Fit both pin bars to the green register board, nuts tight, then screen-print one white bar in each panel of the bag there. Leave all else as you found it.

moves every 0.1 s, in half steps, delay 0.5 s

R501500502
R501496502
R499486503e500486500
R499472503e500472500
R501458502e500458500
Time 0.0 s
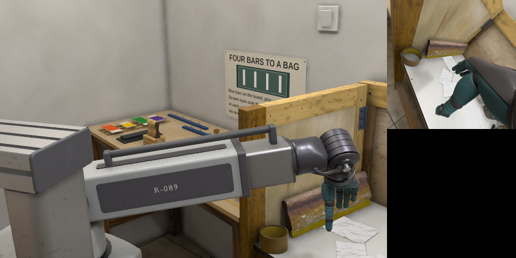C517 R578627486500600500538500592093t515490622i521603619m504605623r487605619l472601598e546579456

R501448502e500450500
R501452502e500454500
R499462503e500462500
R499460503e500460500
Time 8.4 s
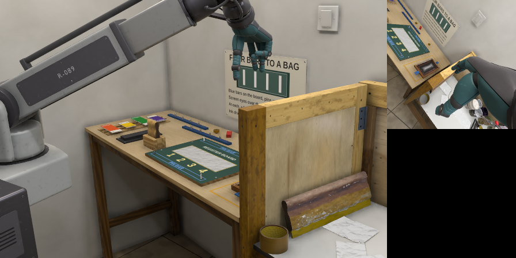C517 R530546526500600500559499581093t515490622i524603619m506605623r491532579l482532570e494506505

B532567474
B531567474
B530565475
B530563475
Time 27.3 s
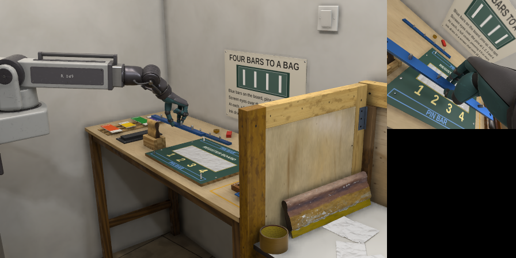C517 R479621666499600500581501558016t515530622i523561623m506562622r492528564l483531556e435570644

R498544480
hold
hold
hold
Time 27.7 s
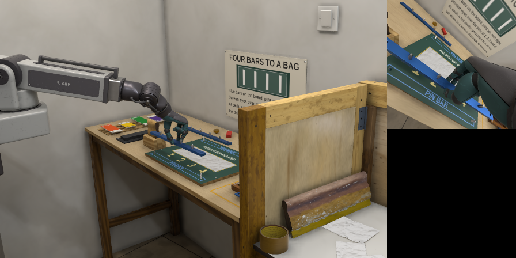C517 R479638652499600500581501558016t515530622i523561623m506562622r492528564l483531556e435583634

hold
hold
R501500503
hold
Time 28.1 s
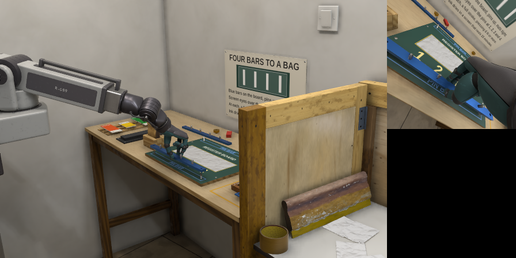C517 R479645649499600500582501558016t515530622i523561623m506562622r492528564l483531556e435588632

R501498503
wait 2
R502500501
R501504503
R501510503
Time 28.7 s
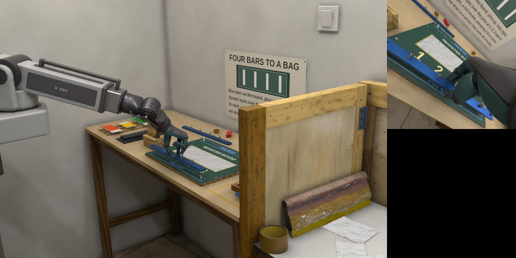C517 R479645649499600499582501558016t515530622i523561623m506562622r492528564l483531556e435588632

R501512503502502501500
hold
hold
hold
R502504501
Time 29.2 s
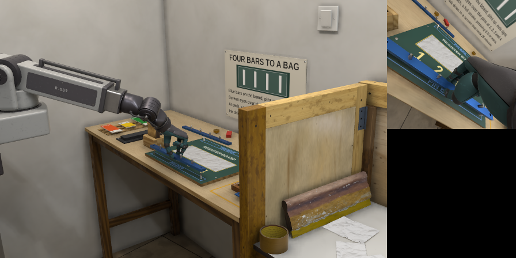C517 R478646649499600499582501558016t515530622i523561623m506562622r492528564l483531556e435589633

R502510501
R502514501
R501514503
R501508503
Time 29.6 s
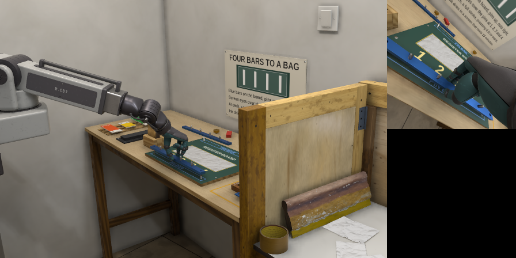C517 R478647649498600500582501557016t515530622i523561623m506562622r492528564l483531556e435590632

hold
hold
R502508501
R502516501
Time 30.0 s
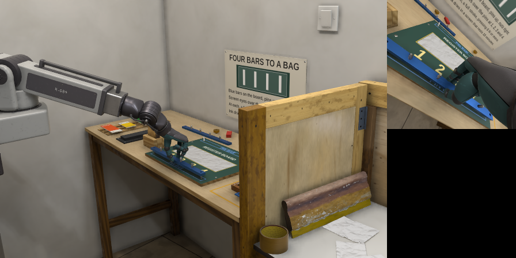C517 R479649649498600500582501557016t515530622i523561623m506562622r492528564l483531556e435591632

R502512501
hold
hold
hold
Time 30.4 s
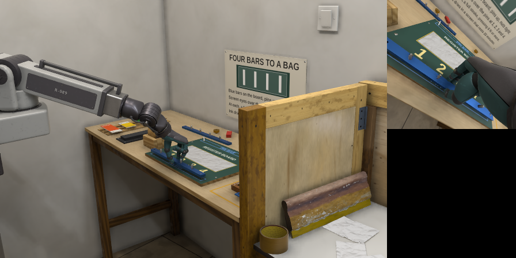C517 R479651649498600500582501557016t515530622i523561623m506562622r492528564l483531556e436593633

R502502501t502514496i500494499m500494498r500500499
R502504501t500499500i500499500m500499500r500500499
Ri500501500m500501500r499500500
Rr499500500
Rt500500499i500501500m500501500r500500499
Rt500499500i500501500m500501500r501500500
